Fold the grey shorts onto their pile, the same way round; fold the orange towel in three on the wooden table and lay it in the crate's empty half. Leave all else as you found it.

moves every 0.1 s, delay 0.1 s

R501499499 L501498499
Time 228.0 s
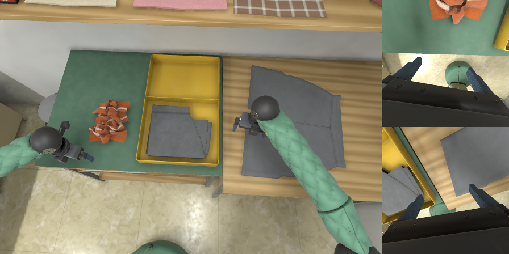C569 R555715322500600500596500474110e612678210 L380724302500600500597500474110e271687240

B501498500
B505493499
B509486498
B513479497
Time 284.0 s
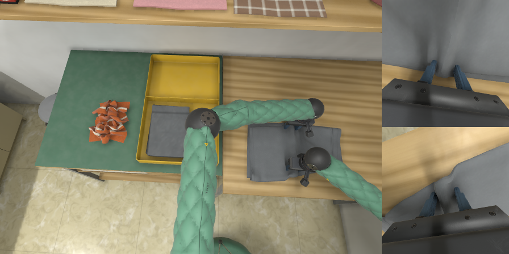C569 R615761293500600501401500511043e706717206 L621761345500600500401500511043e505669311

R500502499499500500490 L499502499500500500490
R500502499499500500490 L499502499500500500490
L499502499500500500503
R499502498500500499490 L499502499500500500490
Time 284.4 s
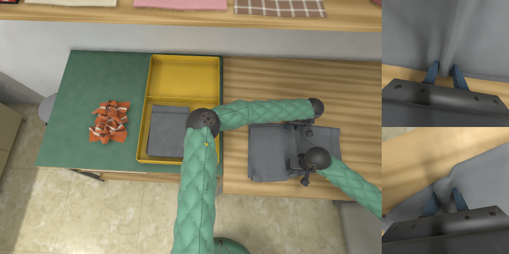C569 R615761293500600500401500511036e706717206 L621761345500600499401500511034e505669311

R499502498500500499490 L499502499500500500490
R499502499500500500490 L499502499500500500490
hold
L499502499500500500490
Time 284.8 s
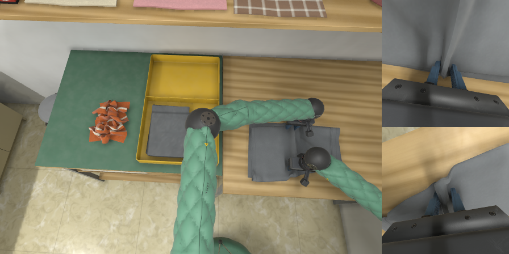C569 R615761293500600500401500511027e706717206 L621761345500600500401500511025e505669311

L499503499500500500490
R500502499500500500490 L499502499500500500492
L499502499500500500492
R499502498500500499493 L499503499500500500494
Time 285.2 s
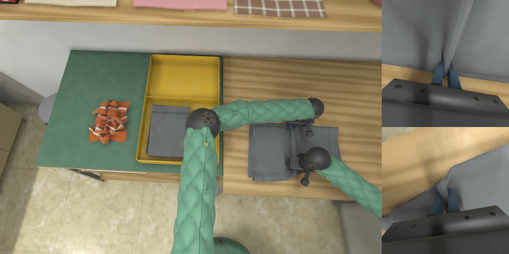C569 R615761293500600500401500511013e706717206 L621761345500600499401500511012e505669311

R499502498500500499493 L499502499500500500494
R500503498500500500494 L499502499500500500495
R500503498499500500494 L499502499500500500495
R500503498499500499494 L499502499501500499495
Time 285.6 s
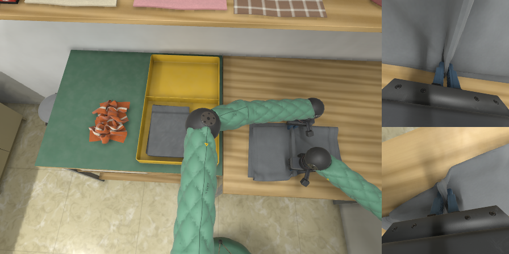C569 R615761293500600501401500511011e706717206 L621761345500600499401500511009e505669311

hold
L499502499500500500500
hold
hold
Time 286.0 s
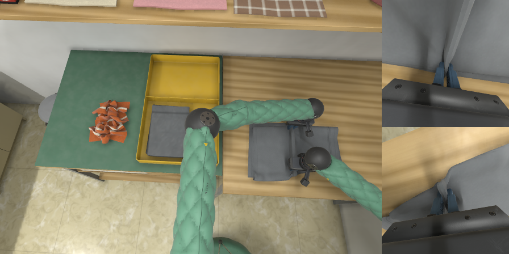C569 R615761293500600501401500511011e706717206 L621761345500600500401500511008e504669311

R500498498 L499497499
R500492498 L499491499
R499485498 L499483499
R499479499 L499477499
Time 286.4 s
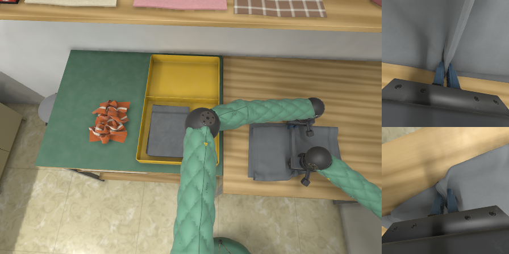C569 R615760293500600500401500511009e706716206 L621760345500600500401500511008e504668311

R499475499 L499475499
R499475498 L499475499e505492500
R499476498 L499475499e505492500
R499476499 L499475499e505492500
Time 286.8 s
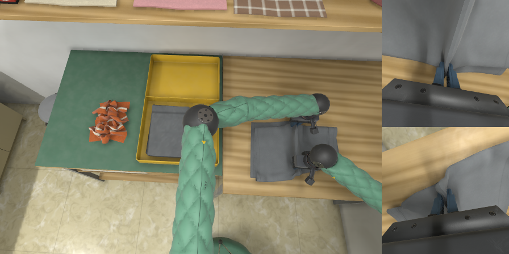C569 R615750292500600500401500511009e707712208 L621750345500600500401500511008e503663311

R500476500e503482508 L499476499
R499476499e506473509 L499476499
R499478499e503479508 L500478500
R499481499e500489506 L499481499
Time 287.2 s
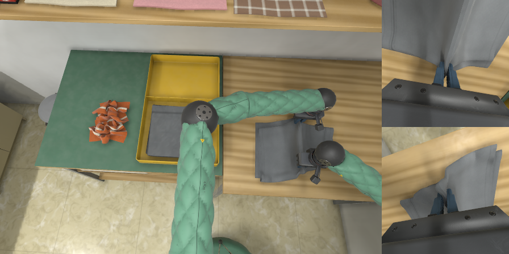C569 R616740292500600500401500511009e709703211 L621740345500600500401500511008e501657311

R499485499499500500500 L499486499
R499489499 L499489499
R499494499 L499493499501501500500
hold
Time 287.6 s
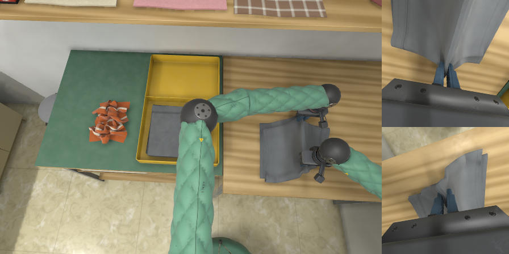C569 R616734292500600499401500511009e710699212 L621734344500600499401500511008e501655311

L500498499500500500500
hold
L499499500
hold
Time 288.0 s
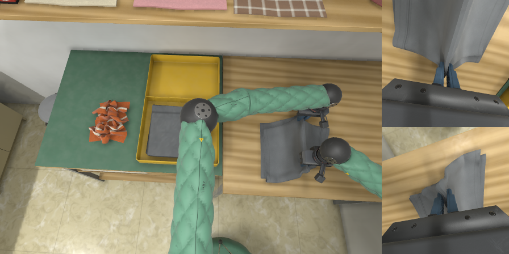C569 R616734292500600499401500511009e710699212 L621733344500600500401500511008e501654311

R499498499
hold
R499496499 L499496499
R499488499e501486505 L499488499
R499477499e505473506 L499477499
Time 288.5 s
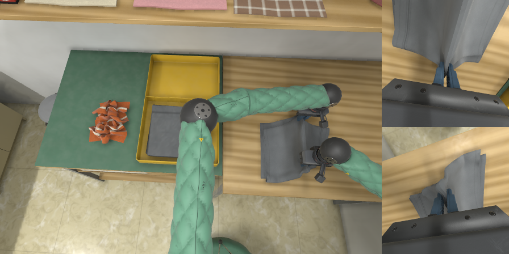C569 R616734292500600499401500511009e710699212 L621734345500600500401500511008e501654311

R499466498e503474507 L499466498
R498459497e502470508 L498459497
R497457497500500500500e503461508 L498457498
R497459497e502469506 L497460498500499500500
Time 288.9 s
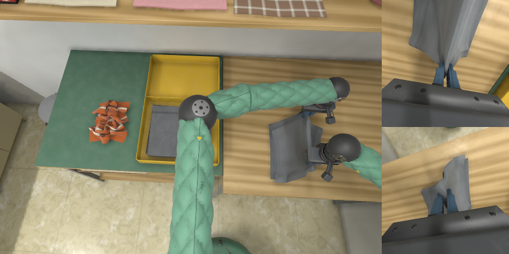C569 R616723292500600500401500511009e712685215 L621723344500600500401500511008e499647311

R497461497500499500500e501474505 L496462497500498500500
R496462496501497500500e500466505 L494462496500497500500
R493460495501495500500e498467506 L488460496501495500500
R489460494501493500500e496476507 L479461496502493500500
